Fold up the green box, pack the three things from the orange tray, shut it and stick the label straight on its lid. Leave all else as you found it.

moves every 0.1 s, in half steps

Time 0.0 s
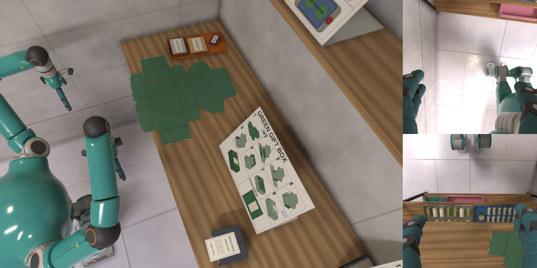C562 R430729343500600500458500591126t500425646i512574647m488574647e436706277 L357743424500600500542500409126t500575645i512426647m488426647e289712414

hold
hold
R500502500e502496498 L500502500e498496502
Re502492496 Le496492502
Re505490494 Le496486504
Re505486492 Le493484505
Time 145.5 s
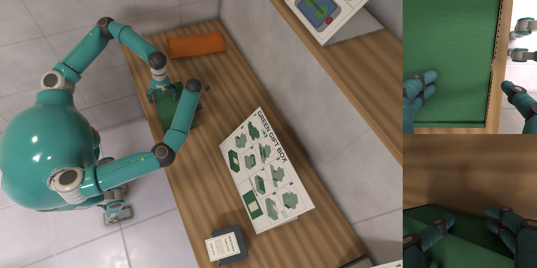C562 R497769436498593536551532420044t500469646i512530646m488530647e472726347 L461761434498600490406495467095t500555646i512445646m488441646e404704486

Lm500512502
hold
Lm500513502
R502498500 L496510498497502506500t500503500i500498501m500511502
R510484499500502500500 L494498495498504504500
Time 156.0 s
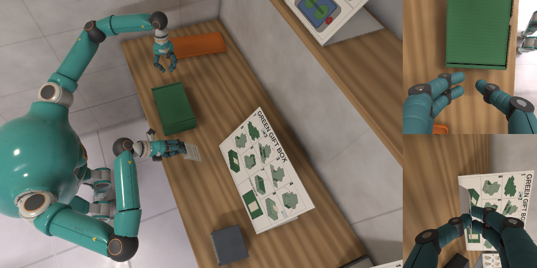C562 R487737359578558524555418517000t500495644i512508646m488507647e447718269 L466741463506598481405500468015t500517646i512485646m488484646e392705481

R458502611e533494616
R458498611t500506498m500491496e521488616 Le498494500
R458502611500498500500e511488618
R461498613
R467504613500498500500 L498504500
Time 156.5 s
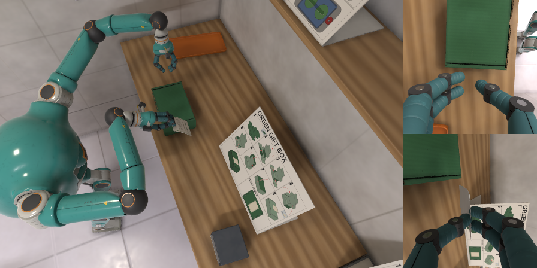C562 R475737390578557524555418517000t500494645i512507646m488507647e452716302 L466741463506598481405500468015t500517646i512485646m488484646e391704481

R473498618
R477500614500498500500e474488610
R477500616e466490603
R477500618502496500500e458494605
R480502609e455498594
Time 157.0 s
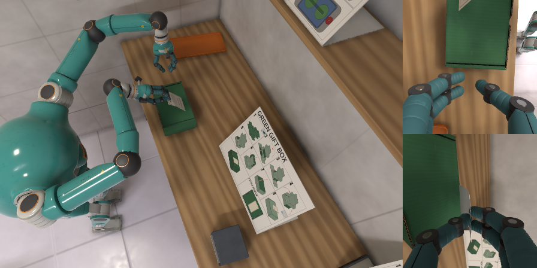C562 R468737422578558525555418518000t500494645i512507646m488507647e443714333 L466741463507598481405500468015t500517646i512485646m488484646e391704481

R488500567e467498557
R496500522
hold
hold
hold
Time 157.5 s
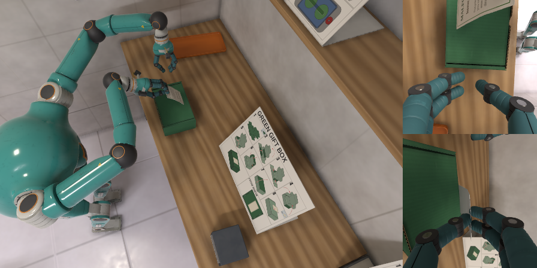C562 R467737427578557526554418518000t500494645i512507646m488507647e439713340 L466741463507598481405500468015t500517646i512485646m488484646e391704481

hold
hold
L500500502
hold
hold
hold
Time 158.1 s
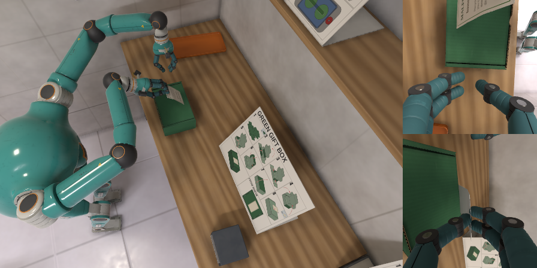C562 R467737427578557526554418518000t500494645i512507646m488507647e439713340 L466741463507598481405500468015t500517646i512485646m488484646e391704481

R507514507 L508502483
R513528511 L517504465
R511530509 L522504460
R508524505 L522504460
R502520502 L520504460
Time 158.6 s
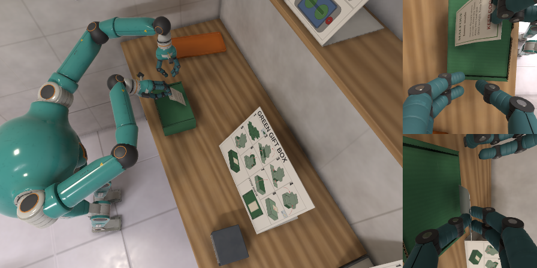C562 R470743429578557526554418518000t500494645i512507646m488507647e439717341 L470742455506598481405500468015t500517646i512485646m488484646e396704478

R498518500 L518506459
R490518497 L518506461498500502500
R482520494 L518508461
R481524492 L518508461500500504500
R481530492 L518508461499500506500
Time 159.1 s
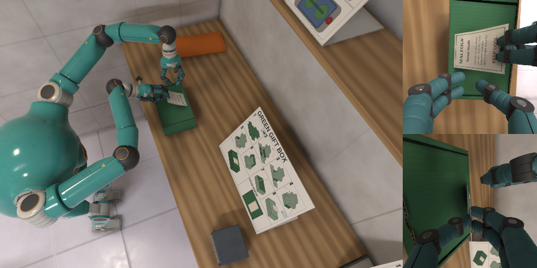C562 R466749428578557526554418518000t500494645i512507646m488507647e440720341 L475743445504598480405498468015t500517646i512485646m488484646e403705474

R482532494 L520510460497502506500e529494473
R484532495e500510500 L518510461497502506500e527496472
R486532497 L516508461497500506500
R490530497 L515514463497500506500
R494518497 L508540477497502512500
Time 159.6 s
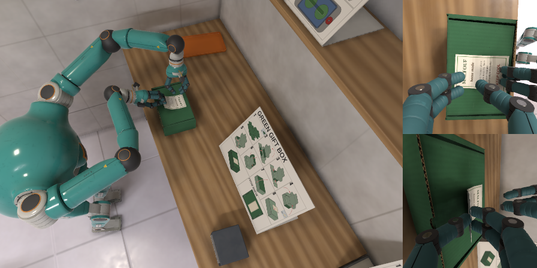C562 R462757427578557526554418518000t500494645i512507646m488507647e441724341 L480746434498597478405491469015t500517646i512485646m488484646e411705466

L497562490494502518500
L494560497
R500500500 L496546500
R500500500 L496534500500500500500
L498526500
